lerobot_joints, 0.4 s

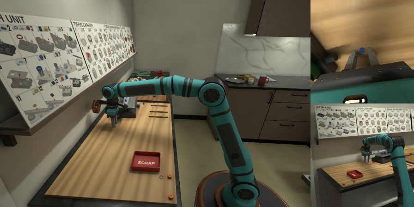R joints 15 21 80 0 78 -15, 842 -213 36, 0 0 -100, 0 100 0, 31. Camera 574 646 579, 1 -91 -42, -100 -2 2
{"j1.pos": 15.3, "j2.pos": 21.4, "j3.pos": 79.8, "j4.pos": 0.2, "j5.pos": 78.4, "j6.pos": -15.5, "grip.pos": 28}

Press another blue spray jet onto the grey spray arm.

{"j1.pos": 15.3, "j2.pos": 21.5, "j3.pos": 80.6, "j4.pos": 0.2, "j5.pos": 77.6, "j6.pos": -15.5, "grip.pos": 28}
